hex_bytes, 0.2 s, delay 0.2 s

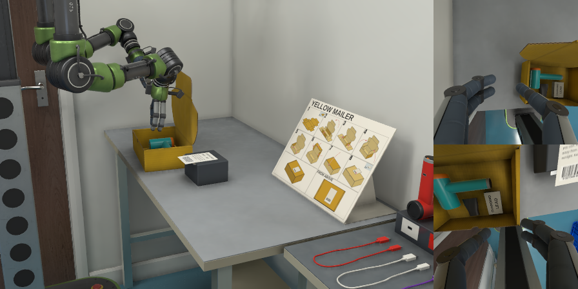R -212 468 1650, -16 99 -4, 31 1 -95, 50, tips 0 -34 145, 12 34 147, -12 33 147. L -273 394 1971, 35 94 5, 30 -6 -95, 34, tips 0 26 146, 12 -25 147, -12 -25 146. Base. Camera 1429, 0 31 95, 100 0 0

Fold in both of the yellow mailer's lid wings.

8139E778A8037FA80799B800800800800800800800800800800800800800800800BAD800800800800800800800800800800800800
